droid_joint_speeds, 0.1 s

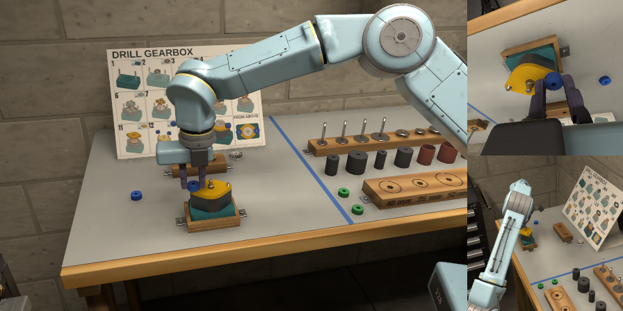R joints 25 48 33 71 -48 81 -125, 674 -90 100, 0 0 -100, 94 34 0, 24. Torso joints 472. Base. Camera 506 486 506, 15 -85 -50, -98 -18 1

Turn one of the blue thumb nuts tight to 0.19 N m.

[-0.14, -0.07, -0.20, 0.04, 0.15, -0.07, 1.99, 1.00, -0.007, 0.000, 0.000, 0.00]
